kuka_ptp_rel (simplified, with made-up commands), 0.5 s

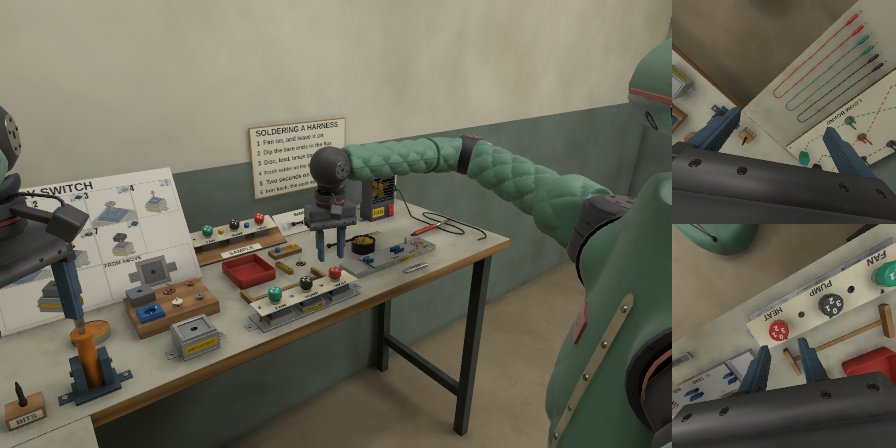R joints 97 64 -88 124 97 -94 110, 625 -296 103, 0 1 -100, 76 65 0, 37. L joints 118 53 -101 101 108 -98 48, 753 313 262, 0 0 -100, 0 100 0, 110. Torso joints 508. Base. Camera 324 563 535, 30 -88 -37, -95 -31 -1

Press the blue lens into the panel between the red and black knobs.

R: PTP_REL {A1 -1.00, A2 -0.14, A3 0.72, A4 -5.45, A5 -1.05, A6 -0.47, A7 -18.45}
R: GRIP(34.0)
L: PTP_REL {A1 0.03, A2 0.03, A3 0.01, A4 0.05, A5 0.00, A6 -0.01, A7 0.03}
